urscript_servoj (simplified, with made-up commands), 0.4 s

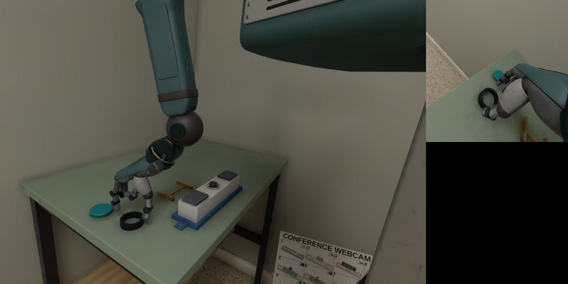R joints -42 78 116 -51 6, 350 284 836, -4 5 -100, 80 60 0, 43, tips 15 7 124, 15 87 126, 6 43 75. Torso joints 880. Base. Camera -107 387 1133, 79 -55 -26, -55 -83 8
servoj([-0.7284, 1.3649, 2.0222, -0.8936, 0.1077])
rq_move(141)
set_thumb([0.015, 0.007, 0.124])
set_index([0.015, 0.087, 0.126])
set_middle([0.006, 0.043, 0.075])
set_torso([0.880])
set_base([0.000, 0.000, 0.0000])

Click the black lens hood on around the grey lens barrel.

servoj([-0.7238, 1.4150, 1.9775, -0.8992, 0.1042])
set_base([0.000, 0.000, 0.0002])
